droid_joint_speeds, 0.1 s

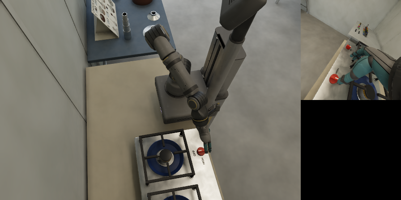R joints 21 31 120 132 132 -30 -127, 27 379 265, -25 4 -97, 16 99 0, 75, tips 13 -4 105, 18 83 106, 3 83 105. Torso joints 581. Base. Camera 312 641 1181, -7 -49 -87, -98 17 -2

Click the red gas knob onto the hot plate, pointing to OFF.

[0.00, 0.01, 0.02, -0.01, -0.01, -0.03, 0.02, 0.07, 0.000, 0.000, 0.000, 0.000, 0.000, 0.000, 0.000, 0.000, 0.000, 0.000, 0.000, 0.000, 0.00]
